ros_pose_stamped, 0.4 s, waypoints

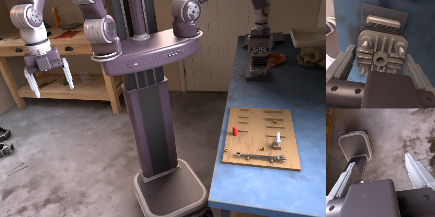R 300 -405 366, 0 0 -100, 0 -100 0, 94. L 5 637 151, 0 0 -100, 62 78 0, 94. Base. Camera 1156 -324 706, -82 26 -51, 37 92 -13
right_pose: {position: {x: 0.3004, y: -0.4051, z: 0.3656}, orientation: {x: -1.000, y: 0.000, z: 0.001, w: 0.000}}
right_gripper: {position: 0.0940}
left_pose: {position: {x: 0.0052, y: 0.6365, z: 0.1508}, orientation: {x: 0.330, y: 0.944, z: 0.000, w: 0.000}}
left_gripper: {position: 0.0940}
base: {forward: 0.0000, left: 0.0000, turn_left: 0.000}

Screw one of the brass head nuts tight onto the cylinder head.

right_pose: {position: {x: 0.3011, y: -0.4055, z: 0.3654}, orientation: {x: -1.000, y: 0.000, z: 0.001, w: 0.000}}
left_pose: {position: {x: 0.0108, y: 0.6309, z: 0.1878}, orientation: {x: 0.329, y: 0.944, z: -0.002, w: 0.002}}
left_gripper: {position: 0.0540}
